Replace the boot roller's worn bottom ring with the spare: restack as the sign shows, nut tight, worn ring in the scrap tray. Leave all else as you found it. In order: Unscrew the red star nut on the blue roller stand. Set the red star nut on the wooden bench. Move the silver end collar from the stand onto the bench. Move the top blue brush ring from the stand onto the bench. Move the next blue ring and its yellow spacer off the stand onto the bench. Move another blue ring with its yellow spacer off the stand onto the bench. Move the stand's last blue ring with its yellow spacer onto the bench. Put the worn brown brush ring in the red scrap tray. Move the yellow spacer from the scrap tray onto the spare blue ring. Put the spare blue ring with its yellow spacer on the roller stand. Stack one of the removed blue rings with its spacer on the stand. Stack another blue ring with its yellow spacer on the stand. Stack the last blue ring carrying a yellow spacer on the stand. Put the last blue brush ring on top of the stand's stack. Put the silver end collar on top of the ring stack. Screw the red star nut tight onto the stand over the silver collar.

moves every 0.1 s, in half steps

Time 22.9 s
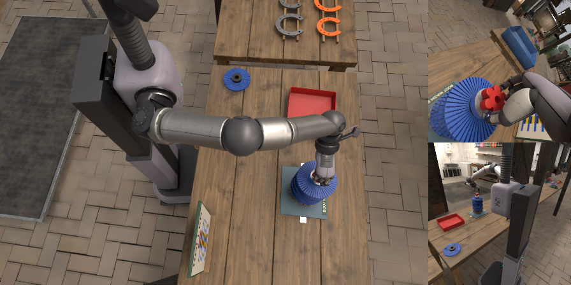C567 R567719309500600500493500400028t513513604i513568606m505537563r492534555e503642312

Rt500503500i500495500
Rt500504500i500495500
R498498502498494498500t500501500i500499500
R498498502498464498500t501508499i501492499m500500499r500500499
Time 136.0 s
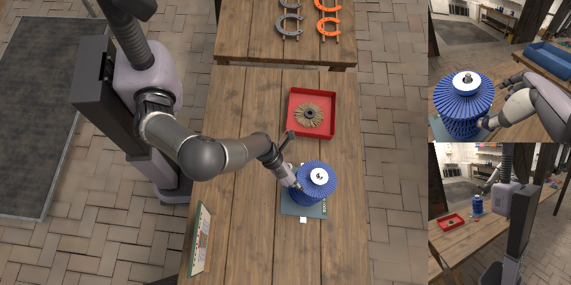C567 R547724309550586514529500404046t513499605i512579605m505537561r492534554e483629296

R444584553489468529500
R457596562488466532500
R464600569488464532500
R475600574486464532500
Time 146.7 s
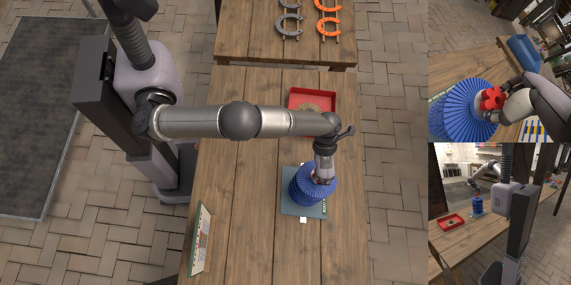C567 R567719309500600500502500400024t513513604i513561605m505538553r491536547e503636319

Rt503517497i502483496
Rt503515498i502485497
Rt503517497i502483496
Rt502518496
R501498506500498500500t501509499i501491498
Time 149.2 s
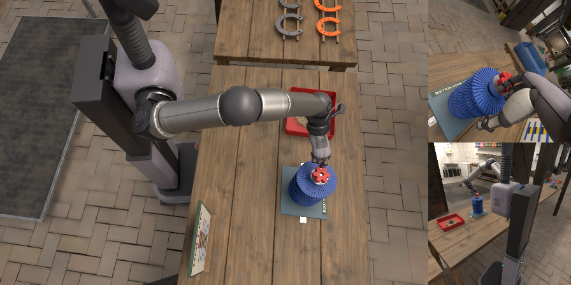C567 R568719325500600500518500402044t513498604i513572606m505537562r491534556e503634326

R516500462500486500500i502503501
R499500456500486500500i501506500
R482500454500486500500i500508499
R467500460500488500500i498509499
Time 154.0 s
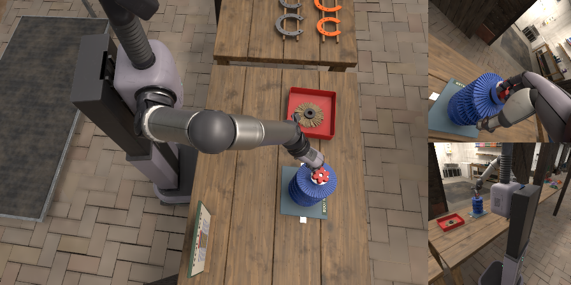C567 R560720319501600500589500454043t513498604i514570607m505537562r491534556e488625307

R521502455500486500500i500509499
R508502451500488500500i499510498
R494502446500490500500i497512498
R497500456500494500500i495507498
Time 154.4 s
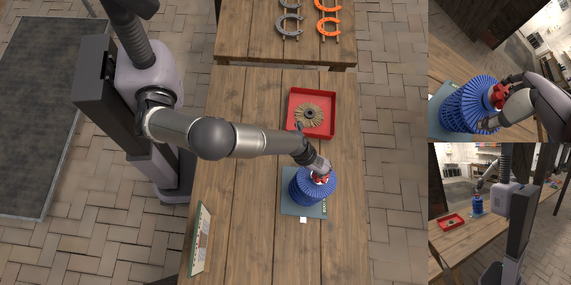C567 R563721313501600500593500462049t513498604i517581605m505537562r491534556e487626304

R519496472
R535496488i495500499
R530496498
Ri500497501
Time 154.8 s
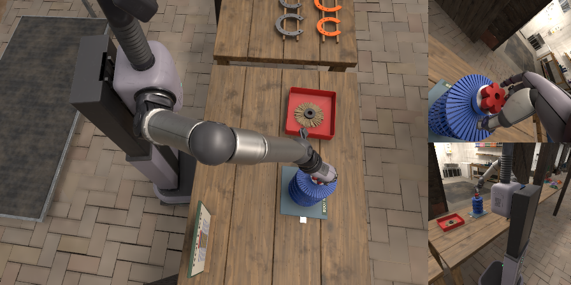C567 R567721309500600500593500463050t513498604i512584604m505537562r491534556e489628304

hold
hold
hold
R498500502500490500500t500504500i500495500
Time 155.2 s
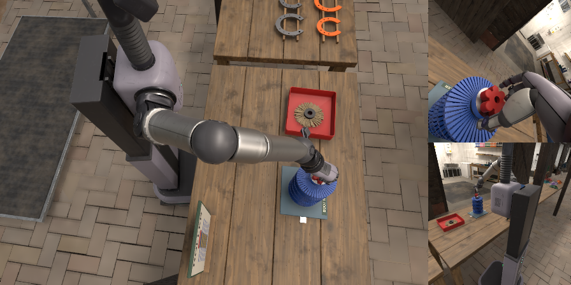C567 R567720309500600500593500463049t513498604i512581605m505537562r491534556e489628304

R500500502500478500500t500505500i500495500
R500500500500472500500t500505500i500495500
R498498500500470500500t500504500i500495500
R498498500500478500500t500504500i500495500
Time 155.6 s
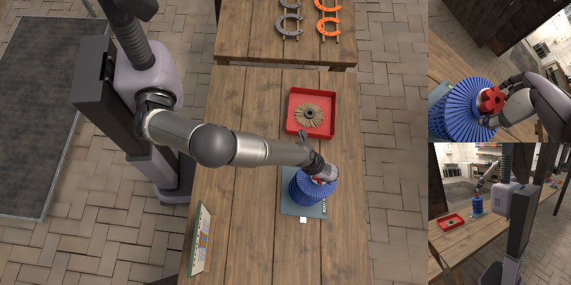C567 R568721309500600501597500476040t513503605i512575605m505537562r491534556e488629302

R498498502t500504500i500495500
Rt500504500i500495500
Rt500503500i500495500
Rt500503500i500495500
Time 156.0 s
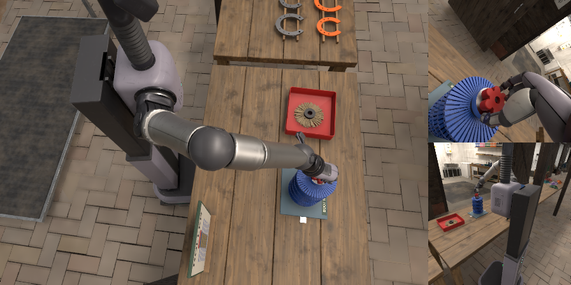C567 R568721309500600501598500481032t513508605i512568605m505537562r491534556e488629301

Rt500504500i500495500
Rt500504500i500495500
Rt500504500i500499500
Rt500504500i500501500
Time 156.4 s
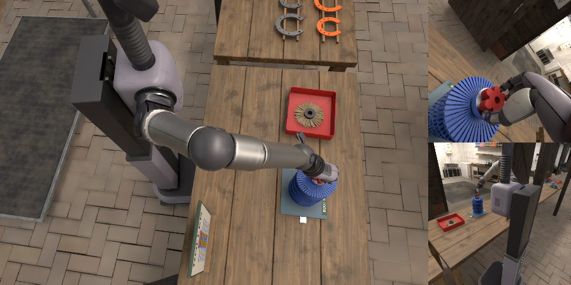C567 R568721309500600501598500481026t513512605i512565605m505537562r491534556e488629301

R498498502500504500500t500504500
R498498502500530500500t501513498i502484497m500500499r500500499
R498500502500560500500t502528492i504470491m500500497r500500497
R500500504498582500500t503530490i504469489
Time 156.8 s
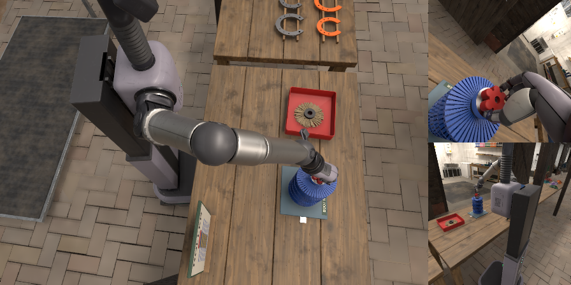C567 R568721309500600501595500468022t511515604i513562605m505537561r491534555e489628303

R498498504498594500500t505531490i504470489m500500497
R498498502500598500500t507533488i504468487m500500497r500500498
R498498502500598500500t508536486i505464484r500500498
R498498502500598498500t507537485i507465484m500500497r500500498
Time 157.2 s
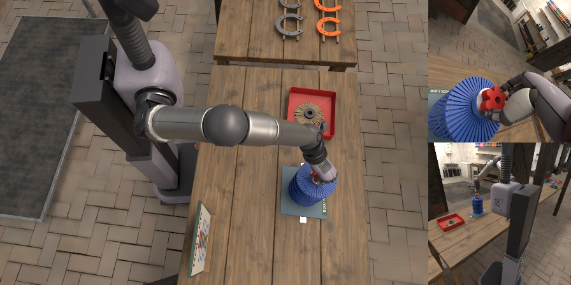C567 R568721309500600501560501420020t510516604i513561605m506537557r492534551e495628313

R498498502498598500500r500500498
R498498502500598500500t508541482i506461481m500500498r500500498
R498498502500598500500m500500498r500501498
R496498502500598500500
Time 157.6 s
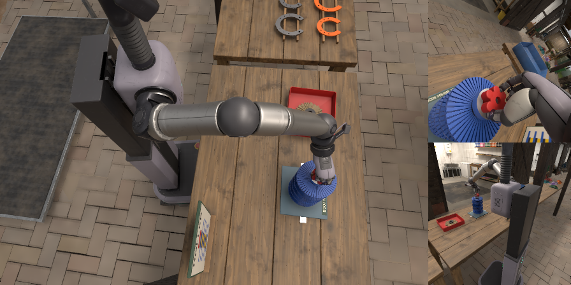C567 R568721309500600500509500400019t507517604i514561605m506537554r491535549e502634320

R496498502500598500500t513541482i506460481m500501498r500501498
R496498502500598500500
R496498502500594500500
R496498502500568502500
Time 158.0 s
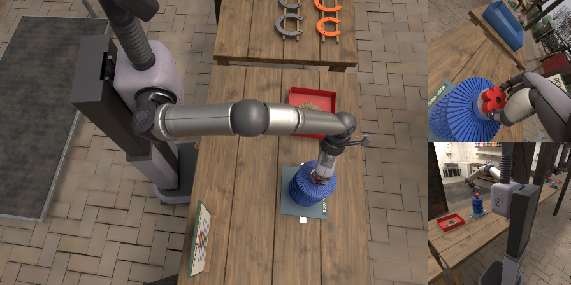C567 R568721309501600499458500409019t507518604i514562605m506538553r491535547e508644324

Rt515540482i506459480r500501499
hold
hold
R496498502500504500500
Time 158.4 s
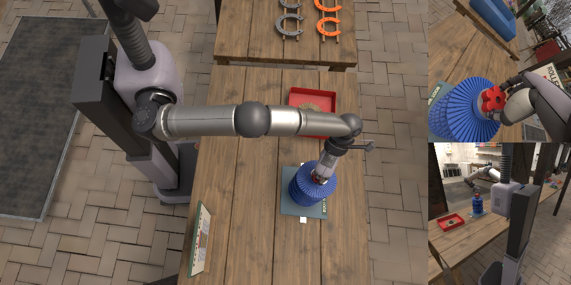C567 R568721309500600500449500414019t508518604i514562605m506538553r491536547e510648325

Rt515541481
hold
R496498502500514500500
R496498502500532500500
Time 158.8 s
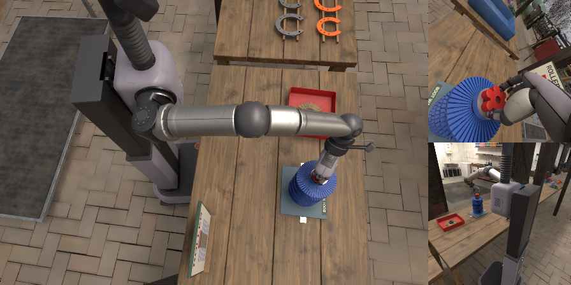C567 R568721309500600500446500416019t508518604i514562605m506538553r491536547e510648326

R496498502500548500500t516541480
R496498502500558500500
R496498502500552500500
R496498502500536500500
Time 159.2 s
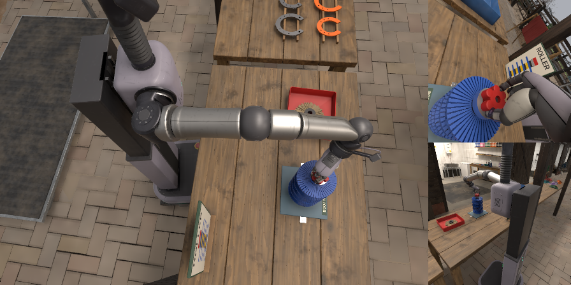C567 R568721309500600499425499434019t510518604i514562605m506538553r491536547e512657327

hold
hold
Rt516540480i507459480
hold
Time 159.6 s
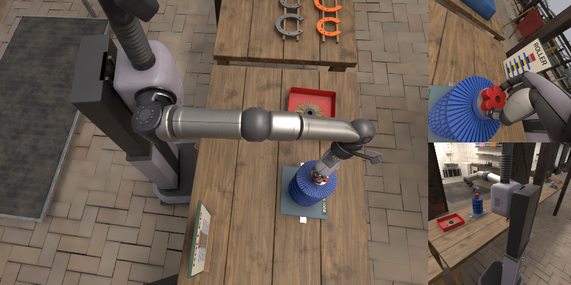C567 R568721309500600499422499437019t510518604i514562605m506538553r491536547e513659327

hold
Rt507540482i506458479
hold
hold
hold
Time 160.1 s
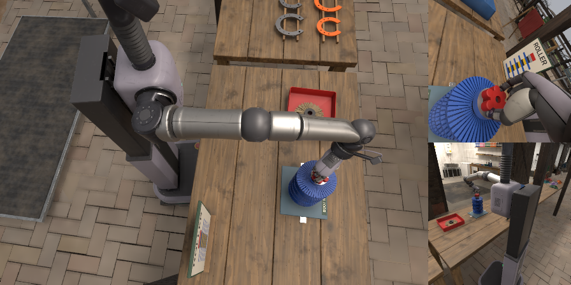C567 R568721309500600499422499437019t509518604i514562605m506538553r491536547e513660327

Rt504522494i502477493
Rt501500500i499500500
Rt500499500i500502500
Rt500498500i500503500
Rt501498500i500503500
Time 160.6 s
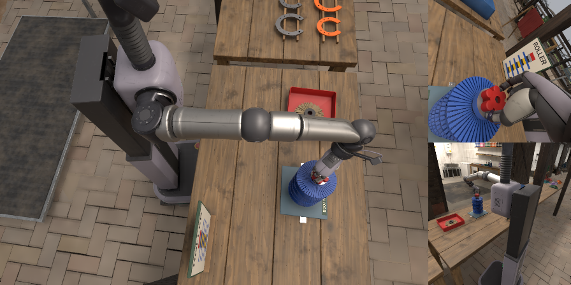C567 R568721309500600499422499438024t509515604i514564605m506538553r491536547e513660327

R496498502t502491499i500508500m500499502r500499502
Rt503483499i499518499m500499506r500499504
Rt503484500i499518499m500498506r500499505
Rt502492501i499508500m500499506r500499505
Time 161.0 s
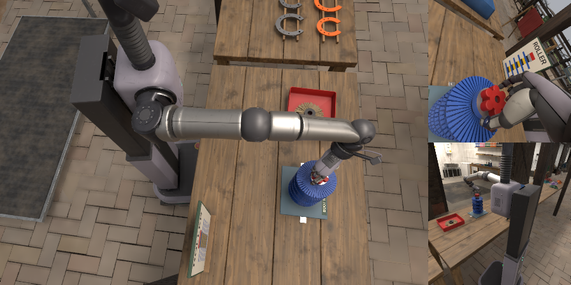C567 R567721309500600500422499438045t511501604i513581605m506536558r492535550e513660327

Ri499498500m500500504r500499504
R498498502500480500500t500502500m500501503r500499503
R498498502500444498500r500499502e485428494
R498496502500412498500t500501500i500499500
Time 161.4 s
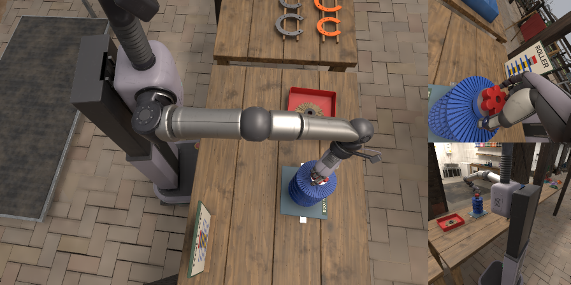C567 R568721309500600500429500430045t512500604i513579605m506536562r492534555e512656327

R494496503500390500500r500500501
R494496503500382500500
R496498502500376500500
R497498504500394500500
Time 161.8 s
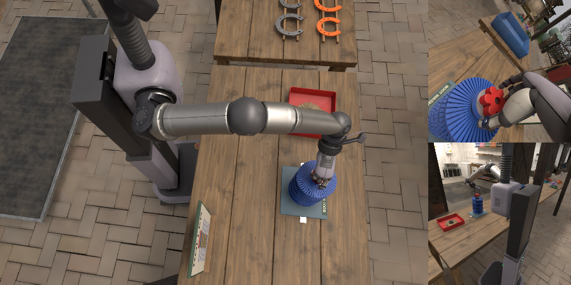C567 R568721309500600500484500401045t512500605i513579605m506537562r492534555e506639323

R495498507500430500500
hold
R497500506500488500500
R498500504
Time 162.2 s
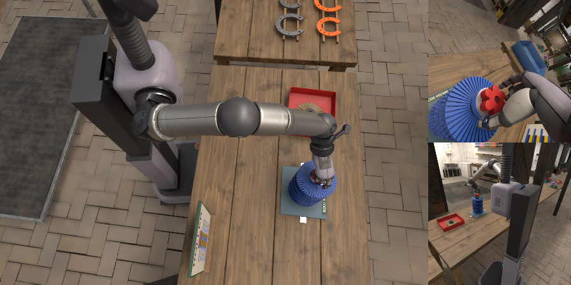C567 R567721309501600500514500401045t512500605i513579605m506537562r492534555e502634320

hold
Rt500502500i500496500
R498496502500494500500t500504500i500495500
R498496502500486500500i500495500
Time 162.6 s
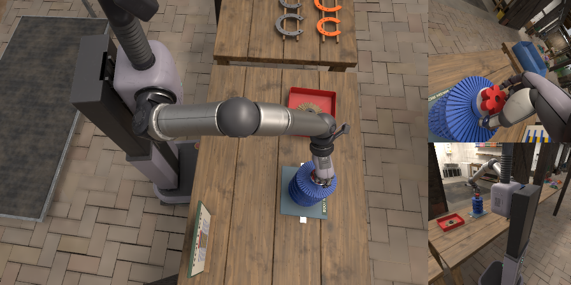C567 R567721309500600500516500401041t512502605i513575605m506537562r492534555e502634320

R498496502500480500500t500504500i500495500e492488499
R498496502500480500500t500504500i500495500
R498496502500484500500i500495500
Rt500503500i500495500
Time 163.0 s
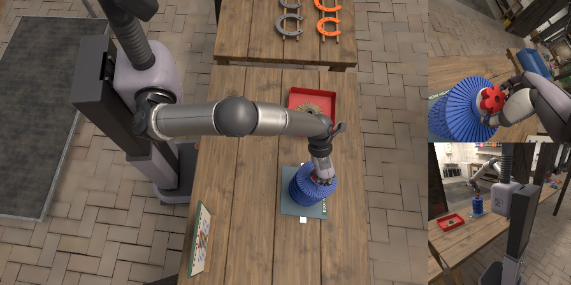C567 R567720309500600500526500404034t512506605i513569605m506537562r492534555e500632319

Rt500503500i500495500
Rt500503500i500495500
Rt500504500i500495500
Rt500504500i500501500
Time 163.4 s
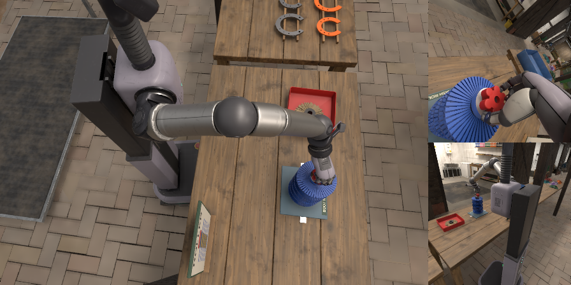C567 R567721309500600500527500404028t512510605i512565605m506537562r492534555e500632319

Rt500504500i500501500
R498498504500504500500t500504500
R498498502500526500500t500505500
R498498500500554500500
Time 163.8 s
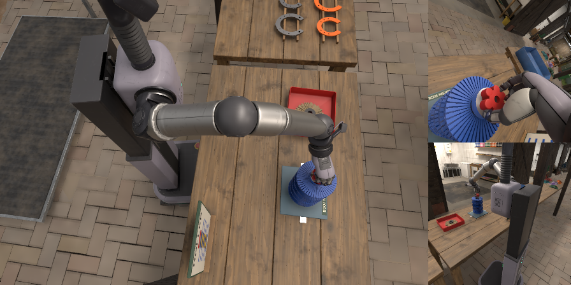C567 R567720309500600500520500402025t512514605i513566605m506537562r492534555e501632320

R498498500500576500500t501505499i501494499
R498498502500584500500t504521495i502479495m500500498r500500498
R498498504500566500500t508535488i503466488m500500497
Rt513541484i503461484r500500497
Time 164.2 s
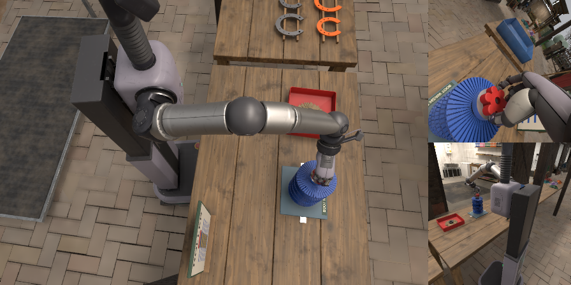C567 R568721309500600500480500402019t502518603i519563605m506537560r492534554e506639323

R495498505500518500500t518540484m500500497
Rt514536485i499463483r500500498
Rt516536486i500462483m500500497r500500498
hold
Rt510522495i498476493m500500499
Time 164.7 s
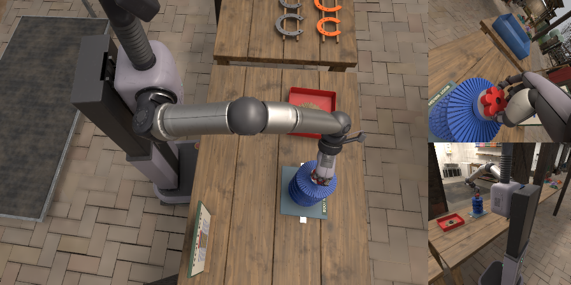C567 R568721309501600499477499403017t498520602i518563605m506537556r492534551e506640324

R492496503t502502500i500497500m500500501r500500501
R492494503t501499500i501501500
Rt501497500i501502500
R494486503t500497500i500503500m500500501
R494466501t503490500i498507500m500500502r500500501
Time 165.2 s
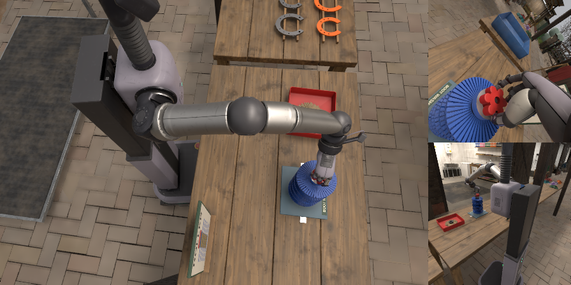C567 R568720309500600500476500403023t499517602i520567606m506537557r492534552e506640324

R487444495t508480501i495517500m500500503r500500502
R476424483t510479501i495521498m500500503r500500503
R458420467t509487501i495512498m500500503e453436475
R440422451t506495501i497501500e439430463
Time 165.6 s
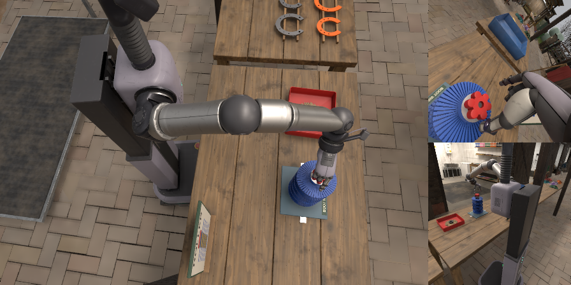C567 R565710307500600500476500403053t509496604i515587605m506537561r492534554e502633321

R428428440i498496501r500500501e430430456
R424434439
R431444444t501501500m500500501
R444458456
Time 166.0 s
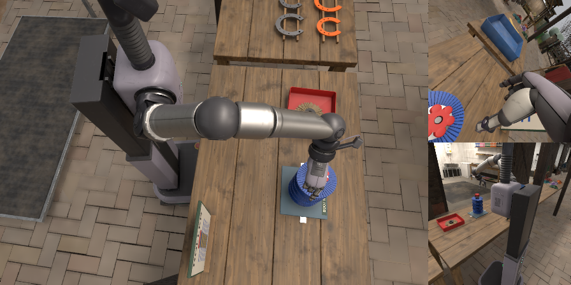C567 R553699297501600500476501403052t512495604i513583606m506537562r492534555e490623314

R460470471
hold
hold
hold
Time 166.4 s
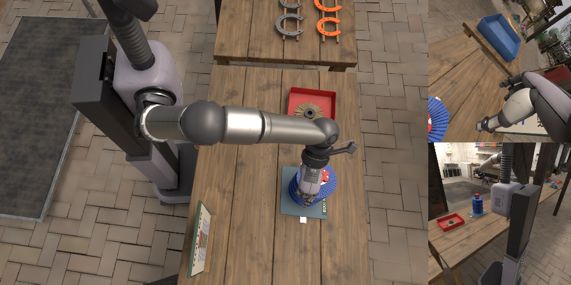C567 R549696293500600500476500403051t512496604i513583606m506537563r492534555e485620311

hold
hold
hold
hold
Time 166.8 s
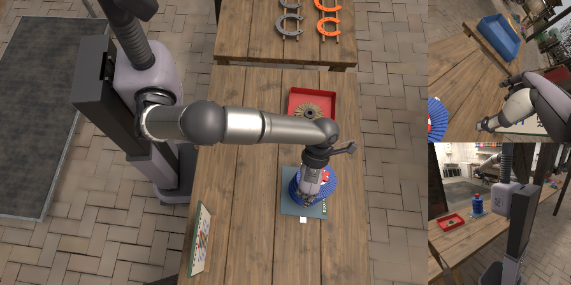C567 R549696293500600500476500403051t512496604i513583606m506537563r492534555e485620311

R500498502
hold
hold
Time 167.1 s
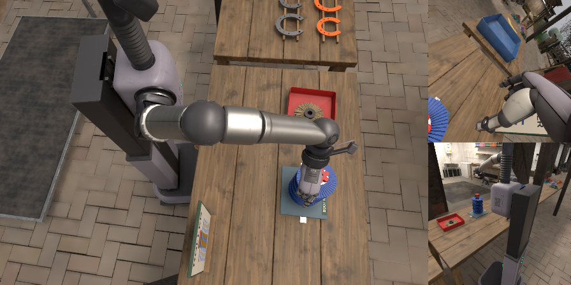C567 R549696292500600500476500403051t512496604i513583606m506537563r492534555e485620311

hold
hold
hold
hold
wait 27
done
